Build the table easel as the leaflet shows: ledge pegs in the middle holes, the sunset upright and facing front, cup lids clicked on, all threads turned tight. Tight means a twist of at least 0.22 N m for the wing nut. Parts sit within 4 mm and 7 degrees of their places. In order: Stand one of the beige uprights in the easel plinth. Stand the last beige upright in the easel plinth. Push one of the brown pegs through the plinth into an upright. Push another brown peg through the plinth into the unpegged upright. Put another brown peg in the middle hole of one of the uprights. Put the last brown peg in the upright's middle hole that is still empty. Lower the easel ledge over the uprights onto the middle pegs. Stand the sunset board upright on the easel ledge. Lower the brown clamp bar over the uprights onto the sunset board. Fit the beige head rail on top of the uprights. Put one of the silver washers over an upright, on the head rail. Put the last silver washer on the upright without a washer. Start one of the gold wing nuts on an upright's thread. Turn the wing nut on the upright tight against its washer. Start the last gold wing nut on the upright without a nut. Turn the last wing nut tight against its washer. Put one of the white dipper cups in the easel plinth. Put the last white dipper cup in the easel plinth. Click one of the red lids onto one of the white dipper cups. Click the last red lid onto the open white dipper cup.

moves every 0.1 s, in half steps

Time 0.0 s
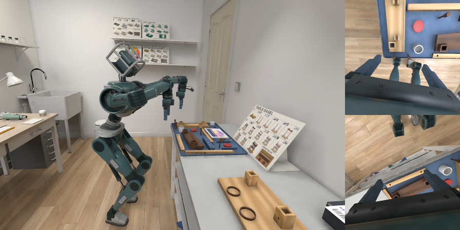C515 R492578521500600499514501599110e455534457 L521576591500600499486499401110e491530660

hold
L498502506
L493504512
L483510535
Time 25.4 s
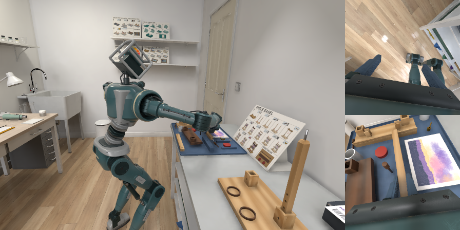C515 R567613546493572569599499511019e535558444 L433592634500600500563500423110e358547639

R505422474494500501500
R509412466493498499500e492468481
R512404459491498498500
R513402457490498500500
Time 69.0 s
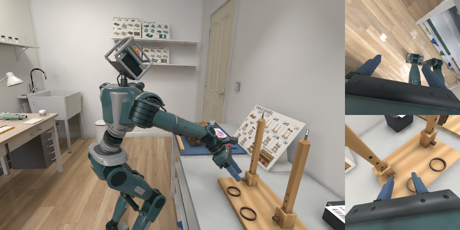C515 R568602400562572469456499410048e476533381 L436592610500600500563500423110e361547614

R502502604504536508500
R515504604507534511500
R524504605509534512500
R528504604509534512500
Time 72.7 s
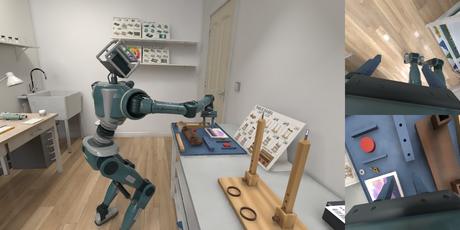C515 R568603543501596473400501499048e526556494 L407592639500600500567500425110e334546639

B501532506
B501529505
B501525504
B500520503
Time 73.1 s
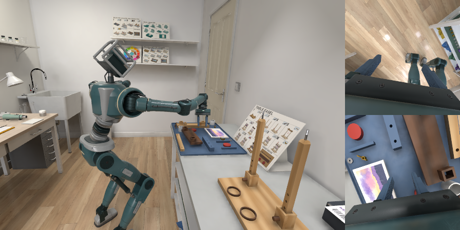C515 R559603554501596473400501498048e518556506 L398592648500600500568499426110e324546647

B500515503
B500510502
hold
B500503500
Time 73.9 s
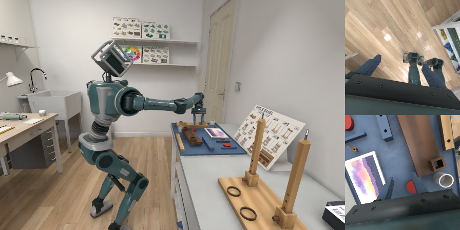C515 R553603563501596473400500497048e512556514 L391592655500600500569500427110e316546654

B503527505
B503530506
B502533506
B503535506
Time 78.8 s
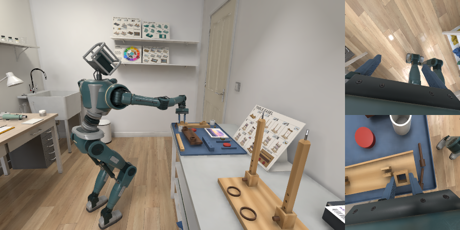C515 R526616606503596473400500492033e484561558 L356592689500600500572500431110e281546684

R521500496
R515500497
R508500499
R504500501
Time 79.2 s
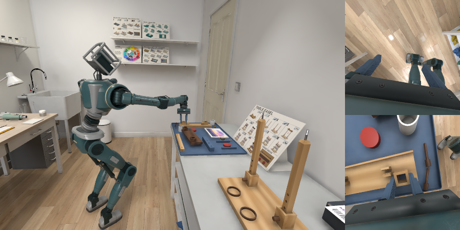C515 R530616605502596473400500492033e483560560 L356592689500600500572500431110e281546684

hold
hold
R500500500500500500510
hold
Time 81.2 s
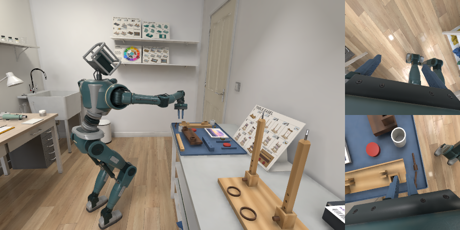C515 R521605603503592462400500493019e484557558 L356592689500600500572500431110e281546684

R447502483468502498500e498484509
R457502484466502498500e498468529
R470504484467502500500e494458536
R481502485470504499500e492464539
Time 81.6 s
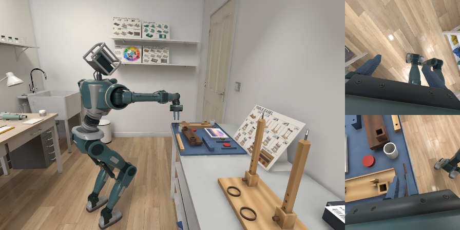C515 R513606600504580440400500494019e484551563 L356592689500600500572500431110e281547684

R486500489476504499500e489474537 Le498498499
R491500493483502499500e490484525
R495498496492500501500e496494515
R498500499497500500500
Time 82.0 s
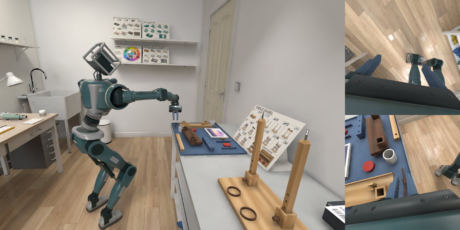C515 R511605598503573432400500496019e482547568 L356592689500600500572500431110e281547684

Re499494504
hold
hold
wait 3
R500506497
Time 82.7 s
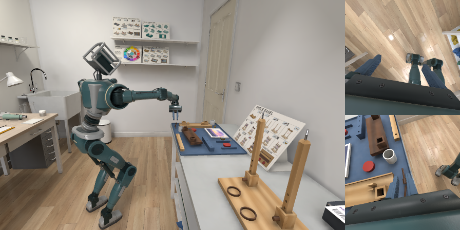C515 R511606598503573432400500496019e482546569 L356592689500600500572500431110e281546684

R500512497e499496502
R501526498e497500510
R501536498e497508510
R501542498
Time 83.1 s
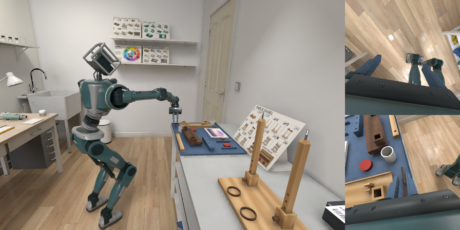C515 R511611598503573432400500496019e481547570 L356592689500600500572500431110e281546684

R500540500
R500532500
R500524500
R500514500
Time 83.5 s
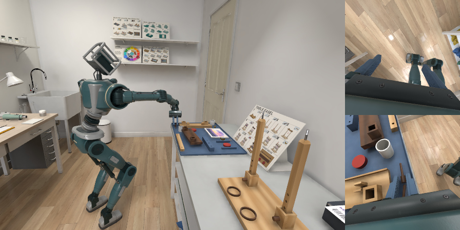C515 R512618597503573432400500496019e481551571 L356592689500600500572500431110e281546684

R500506500
hold
R500500500500500500480
hold
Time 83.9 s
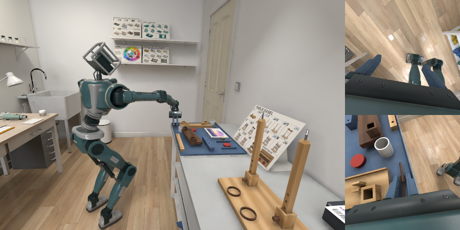C515 R512619597503573432400500496018e481551571 L356592689500600500572500431110e281546684

hold
hold
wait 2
R500496500
R500490500
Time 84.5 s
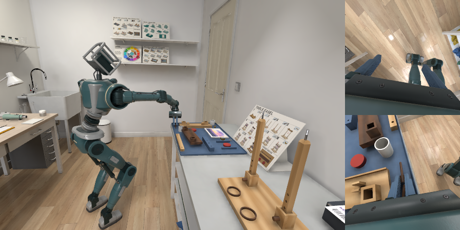C515 R512618597503573432400500496012e481551571 L356592689500600500572500431110e281546684

R500478500
R498466499
R497454490499496502500
R497448478499490502500
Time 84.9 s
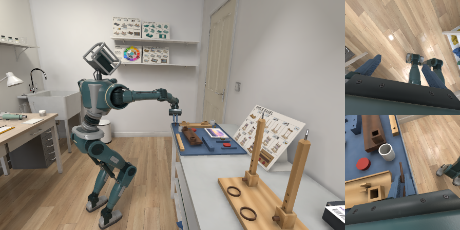C515 R511611597504573432400500494012e482547569 L356592689500600500572500431110e281546684

R496448456497480500500
R497450439497472500500
R502460430497468500500
R510472426497466500500
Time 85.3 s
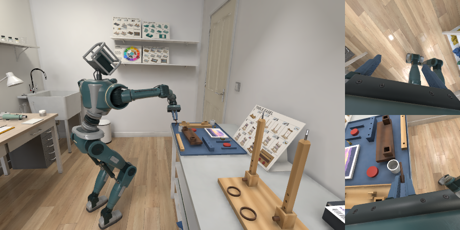C515 R511601585517572433403500475012e485538553 L356592689500600500572500431110e281546684

R518482425497464500500
R523488426500464500500
R525492426500464500500
R527494427498464499500
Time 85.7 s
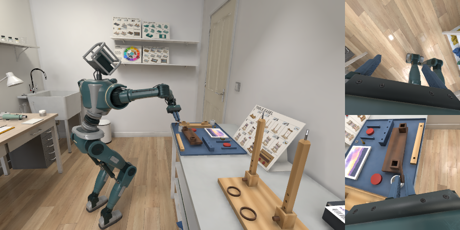C515 R515598569535572440414499450012e485535531 L356592689500600500572499431110e281546684

R527494427498464499500
R526494429498462499500
R525494430498462499500
R525494430498464499500
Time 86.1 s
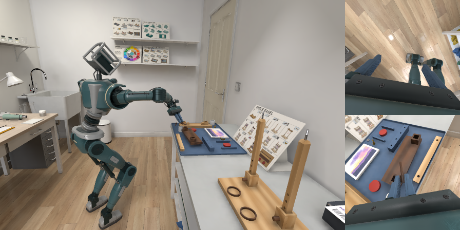C515 R521597553551571451431499427012e479540509 L356592689500600500572499431110e281546684

R525492430498464499500
R524492427498464499500
R524492427498464499500
R525492430498464499500e415560420
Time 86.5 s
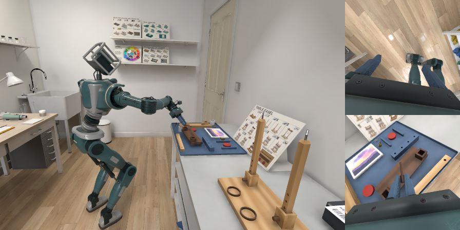C515 R526595538562571466453499412012e464553487 L356592689500600500572499431110e281546684

R523492432498462499500
R522494431498464499500
R520494436500468497500
R518494445500472497500
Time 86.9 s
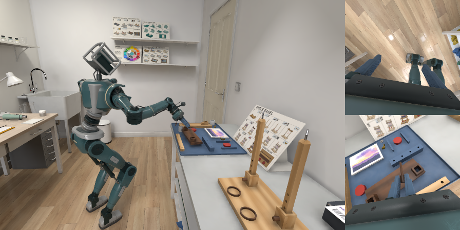C515 R531594524569570484478499402012e445563475 L356592689500600500572500431110e281546684

R511496463498480499500
R508498481500488500500
R503498492
hold
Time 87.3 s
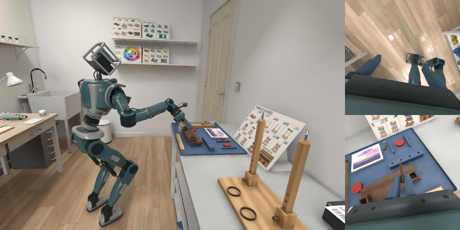C515 R533593518571570491488499401012e439565472 L356592689500600500572500431110e281546684

hold
hold
B501498498
B505492493
B510485485
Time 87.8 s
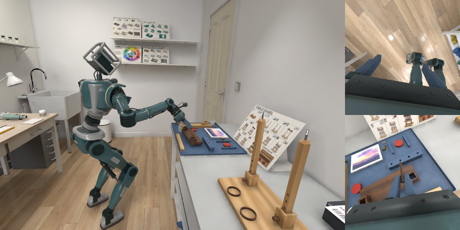C515 R533593516571570490487499401012e440565471 L359592689501600500572499430110e284546685

R503504500500500500500 B514478478
B517472472
B519468469
B520467468
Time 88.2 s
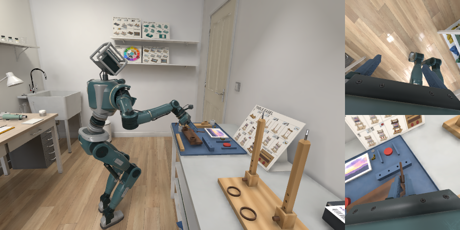C515 R542593500570570485479499402012e445565462 L381592685500600500566499425110e306546687

B520469469
B518472472
B514477477
B509484484
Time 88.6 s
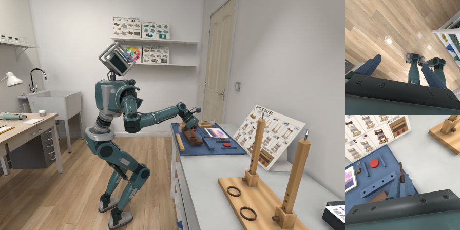C515 R549594481568570479471499404012e449565452 L405592680500600500559500420110e330546688

B505492492
B504496495
B508493490
B515484480
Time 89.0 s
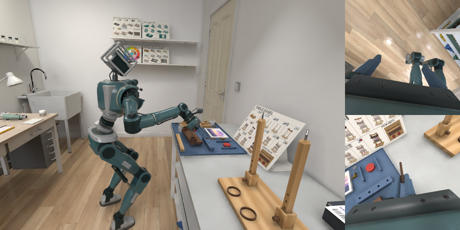C515 R551593476568570477469499405012e451565449 L412592678501600500557499418110e338546688

B522476471
B527470465
B529468463
B528469464
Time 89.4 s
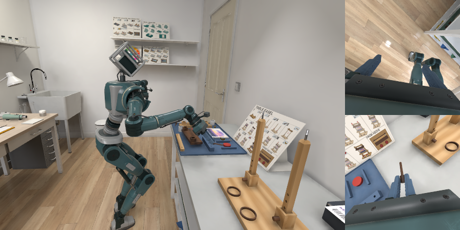C515 R556593459566570471461499408012e455565440 L435592673500600500550499413110e366546689

B525473468
B520478474
B513486483
B505494493
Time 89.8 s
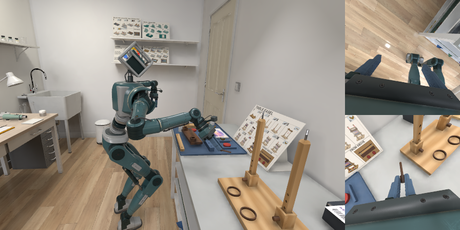C515 R561594440562570465452499412012e457565432 L461592664500600500542500409110e389546688

hold
hold
hold
hold
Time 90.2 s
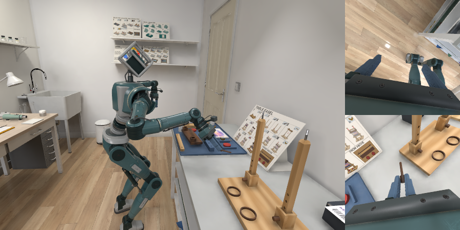C515 R561593440562570465452499412012e457565432 L461592664500600500542500409110e389546688

hold
hold
R501500493500496500500
R502500481500492500500
R505502461500482500500
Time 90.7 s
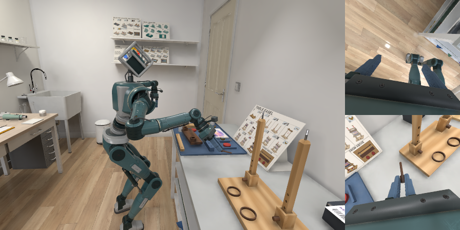C515 R561593438563570467455499411012e456565432 L461592664500600500542500409110e389546688

R510502442498474499500
R513502426500466497500e470506502
R512500417500462497500e480506502
R511498415498462496500e494502501
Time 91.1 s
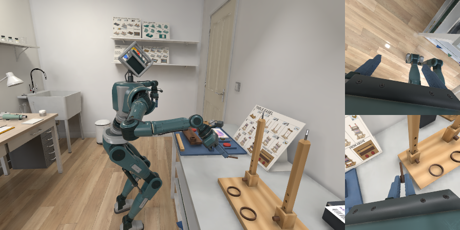C515 R564594424570570483477499403012e451566432 L461592664500600500542500409110e389546688

R513498416498462496500e513502500
R512500423500464497500e530506501
R509502433500468497500
R505500455498478499500
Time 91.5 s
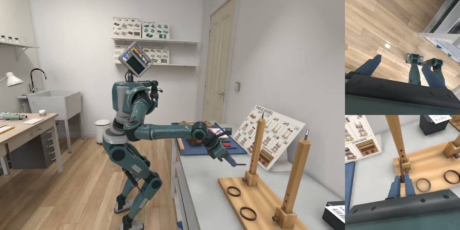C515 R566594407573568502503500400012e457566432 L461592664500600500542500409110e389546688

R501498476498488499500
R500498490498494499500
hold
R500502500
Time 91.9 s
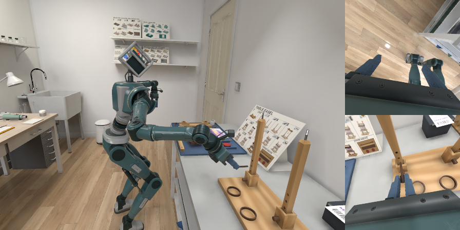C515 R566594403573568506510499400012e459566432 L461592664500600500542500409110e389546688

hold
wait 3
R502500501
R504500501
R509500502
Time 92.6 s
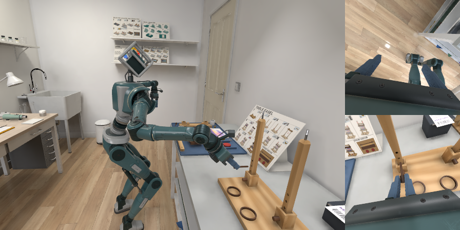C515 R567594404573568506509499400012e459566432 L461592664500600500542500409110e389546688

R513502503
R515502504500500503500
R515500504
R516500502
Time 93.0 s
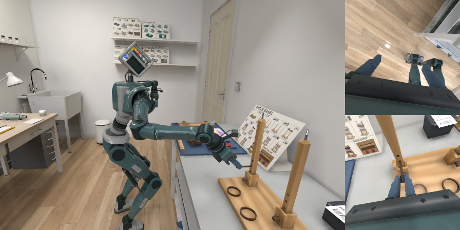C515 R570594404572569507510499400012e462565432 L461592664500600500542500409110e389546688

R514502501
R513500503
R513498503
R513500503500498497500
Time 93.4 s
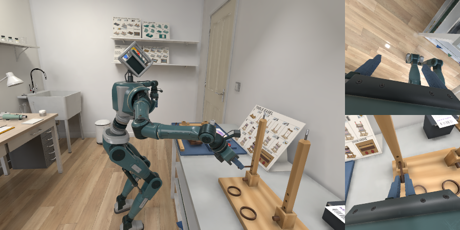C515 R572594404572569507510499400013e464564432 L461592664500600500542500409110e389546688

hold
R507498501
hold
hold
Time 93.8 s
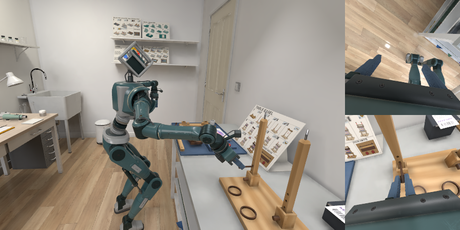C515 R573594404572569507510499401012e465564432 L461592664500600500542500409110e389546688

hold
R503498502
R502498501500502500500
R498498503
R493498502
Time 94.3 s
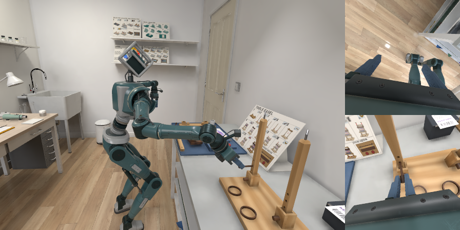C515 R573594405572569506510499400012e465563432 L461592664500600500542500409110e389546688

R490500500500502500500
R488500499500504500500
R492500501
hold
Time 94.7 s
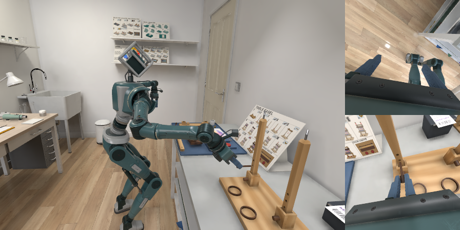C515 R570594405573569505508499400012e462564432 L461592664500600500542500409110e389546688

hold
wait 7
R502500501
R506500502500502500500
R510502503
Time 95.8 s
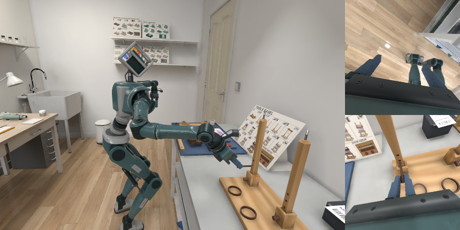C515 R571594405573569504507499400012e462564432 L461592664500600500542500409110e389546688

R513502503
R514500501
R513500500
R513500500
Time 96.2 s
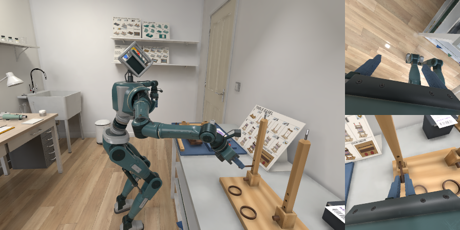C515 R573595405572569505507499400013e465563432 L461592664500600500542500409110e389546688

R513500500
hold
hold
hold
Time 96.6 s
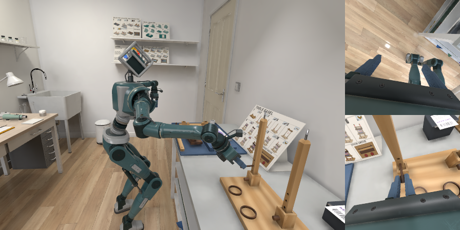C515 R575594405573569504507499400012e466562432 L461592664500600500542500409110e389546688

hold
hold
R503500500
R506500499
R512498501500502500500e512502501
